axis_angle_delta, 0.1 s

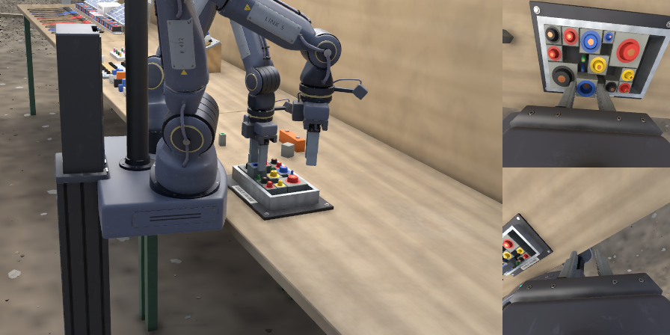R 290 -323 1082, 0 0 -100, -30 -95 0, 33. L 289 40 933, 0 1 -100, 17 -99 -1, 38. Base. Camera -195 -1515 1534, 27 90 -35, 96 -27 5

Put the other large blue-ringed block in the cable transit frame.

right position: 0.0 0.0 0.0
left position: 0.0 -0.1 -0.4; gripper: 5.3
base: 0.0 0.0 0.0
